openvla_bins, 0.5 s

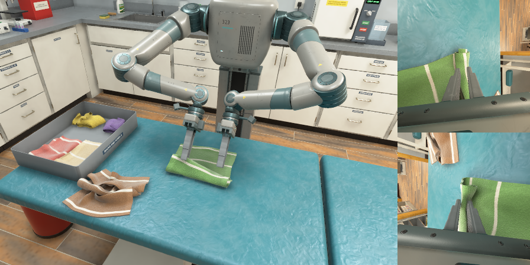R -55 99 1036, -23 97 -12, 21 16 96, 17. L 85 124 1005, -23 97 -11, -22 -16 -96, 17. Base. Camera 724, 3 -83 -56

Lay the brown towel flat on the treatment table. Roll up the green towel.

127 136 128 147 132 123 44 128 129 128 147 131 124 34 128 128 128
